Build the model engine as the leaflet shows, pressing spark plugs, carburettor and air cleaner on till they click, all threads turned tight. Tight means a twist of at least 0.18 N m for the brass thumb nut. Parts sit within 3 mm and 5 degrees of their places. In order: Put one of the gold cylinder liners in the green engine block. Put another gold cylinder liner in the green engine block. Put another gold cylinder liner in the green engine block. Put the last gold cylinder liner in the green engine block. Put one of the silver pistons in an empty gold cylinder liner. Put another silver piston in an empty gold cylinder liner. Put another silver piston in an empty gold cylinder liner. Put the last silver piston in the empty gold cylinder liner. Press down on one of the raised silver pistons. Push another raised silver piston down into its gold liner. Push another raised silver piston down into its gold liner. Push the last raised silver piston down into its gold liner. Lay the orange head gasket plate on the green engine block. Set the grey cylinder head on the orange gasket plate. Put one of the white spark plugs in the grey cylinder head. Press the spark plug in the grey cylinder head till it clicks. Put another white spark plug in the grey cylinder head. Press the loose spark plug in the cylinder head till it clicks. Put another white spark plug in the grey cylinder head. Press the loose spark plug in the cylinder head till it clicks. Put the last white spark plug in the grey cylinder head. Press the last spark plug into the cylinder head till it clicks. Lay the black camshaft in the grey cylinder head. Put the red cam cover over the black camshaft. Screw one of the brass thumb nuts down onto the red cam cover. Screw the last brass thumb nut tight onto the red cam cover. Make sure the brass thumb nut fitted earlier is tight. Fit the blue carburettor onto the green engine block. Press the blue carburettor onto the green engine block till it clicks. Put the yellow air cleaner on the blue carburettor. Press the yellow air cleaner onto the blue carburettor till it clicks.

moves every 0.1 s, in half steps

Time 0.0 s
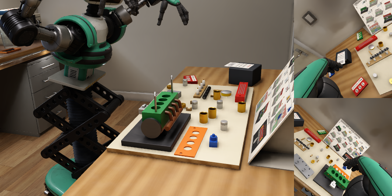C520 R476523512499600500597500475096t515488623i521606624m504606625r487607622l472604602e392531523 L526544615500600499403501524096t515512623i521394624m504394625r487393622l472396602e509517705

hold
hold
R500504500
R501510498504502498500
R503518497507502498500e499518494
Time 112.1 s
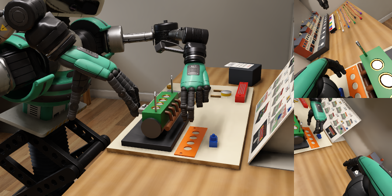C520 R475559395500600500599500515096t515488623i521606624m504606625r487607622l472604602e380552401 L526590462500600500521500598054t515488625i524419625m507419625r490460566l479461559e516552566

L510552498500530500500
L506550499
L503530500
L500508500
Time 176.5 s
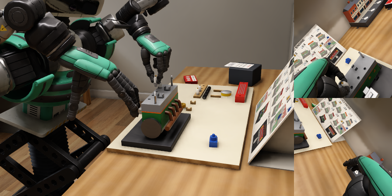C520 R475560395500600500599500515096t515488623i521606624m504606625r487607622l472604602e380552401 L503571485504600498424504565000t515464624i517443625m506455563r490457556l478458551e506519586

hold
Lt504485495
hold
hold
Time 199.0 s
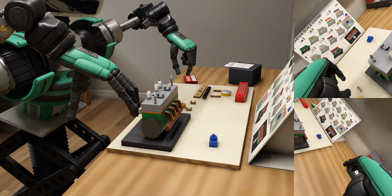C520 R475559395500600500599500515096t515488623i521606624m504606625r487607622l472604602e380552401 L529576523500600500419500559011t515471625i515435625m506457574r490460566l478461560e497537620

L540538586500504500500
L542536584500504500500
L542536584500504500500
L540538586500504500500
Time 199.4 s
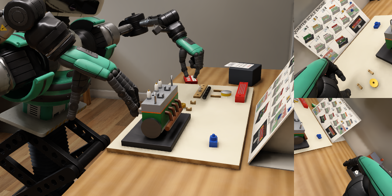C520 R475559395500600500599500515096t515488623i521606624m504606625r487607622l472604602e380552401 L538584542500600500421500562011t515471625i515435625m506457574r490460566l478461560e486548633

L540538586500504500500
L540538586501504498500
L540536583501504498500
L535530571500504500500
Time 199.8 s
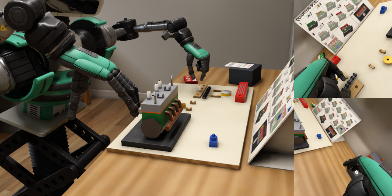C520 R475559395500600500599500515096t515488623i521606624m504606625r487607622l472604602e380552401 L547592560500600500423500564011t515471625i515435625m506457574r490460566l478461560e475554640

L528524554
L516514531
hold
hold
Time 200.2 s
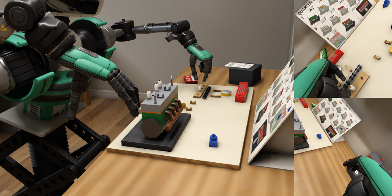C520 R475559395500600500599500515096t515488623i521606624m504606625r487607622l472604602e380552401 L549594566500600500424500565011t515471625i515435625m506457574r490460566l478461560e471555641

hold
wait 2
L498498499
hold
hold
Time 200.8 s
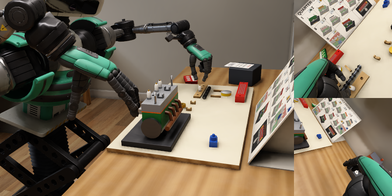C520 R475559395500600500599500515096t515488623i521606624m504606625r487607622l472604602e380552401 L549594566500600500424500565011t515471625i515435625m506457574r490460566l478461560e472555641

hold
L499510502498502499500
L499520502498502496500
L497528503497500495500
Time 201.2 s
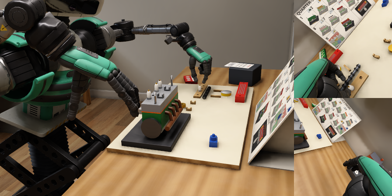C520 R475560395500600500599500515096t515488623i521606624m504606625r487607622l472604602e380552401 L549597566502600499424502565011t515471625i515435625m506457574r490460566l478461560e471555641

L497530503495500496500e485512503
L500528503e490510502
L500524500e496506499
L500518500
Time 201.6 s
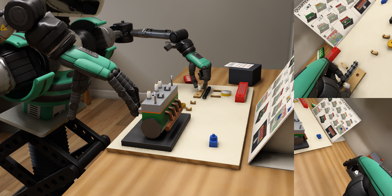C520 R475559395500600500599500515096t515488623i521606624m504606625r487607622l472604602e380552401 L549603566503600497424504565011t515471625i515435625m506457574r490460566l478461560e469557642

L500512500
L500508500
L500502500
hold
hold
